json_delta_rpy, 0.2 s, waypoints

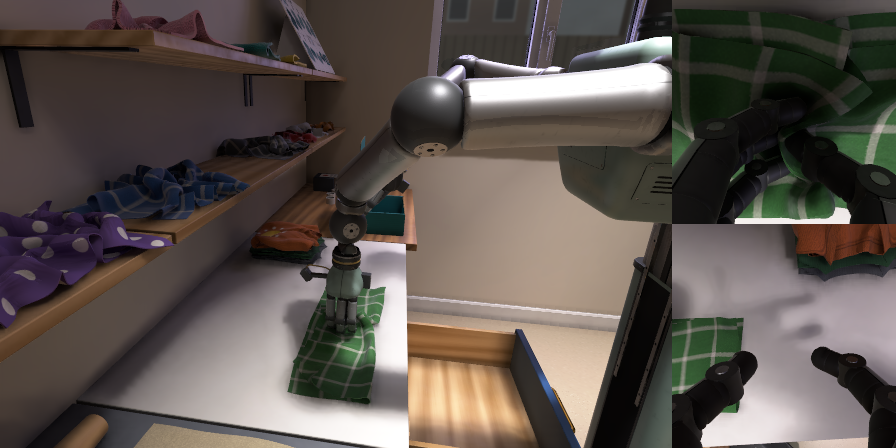R 552 -246 957, 53 1 -85, 2 -100 0, 37, tips 0 -28 145, 23 102 130, 0 27 147, -23 103 129. L 555 53 779, 1 1 -100, -4 -100 -1, 2, tips 0 10 142, 23 5 144, 0 -10 146, -23 1 144. Base. Camera 445 797 1268, 16 -93 -32, -98 -18 2

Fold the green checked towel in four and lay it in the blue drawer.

{"right": {"position": {"x": 0.4, "y": -0.1, "z": -0.2}, "thumb": {"thumb_x": 0.0, "thumb_y": -0.3, "thumb_z": 0.2}, "index": {"index_x": 0.0, "index_y": -0.3, "index_z": 0.4}, "middle": {"middle_x": 0.0, "middle_y": -0.1, "middle_z": 0.1}, "ring": {"ring_x": 0.0, "ring_y": -0.5, "ring_z": 0.3}}, "left": {"position": {"x": -0.2, "y": 0.0, "z": -0.7}, "rotation": {"roll": -0.1, "pitch": 0.1, "yaw": 0.0}, "grip": 0.00, "thumb": {"thumb_x": 0.0, "thumb_y": -26.0, "thumb_z": -16.2}, "index": {"index_x": 0.0, "index_y": 11.8, "index_z": -7.1}, "middle": {"middle_x": 0.0, "middle_y": 18.6, "middle_z": -8.9}, "ring": {"ring_x": 0.0, "ring_y": 12.2, "ring_z": -7.0}}, "base": {"forward": 0.1, "left": 0.0, "turn_left": 0.0}}
